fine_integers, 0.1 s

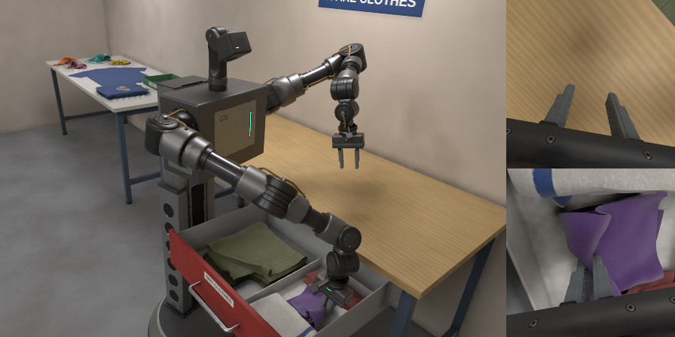R 578 -70 43, -15 3 -99, -98 13 15, 8. L 424 323 359, 20 0 -98, -94 -27 -20, 45. Base. Camera 917 -947 968, -54 72 -44, 79 61 4
57753,-7027,4311,20105,-22885,-1896,813,42433,32343,35859,-23967,18149,-2416,4456,0,0,0

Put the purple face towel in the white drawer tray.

57945,-7014,4098,20199,-22986,-1727,492,42432,32356,35850,-23971,18151,-2413,4456,-1,0,1
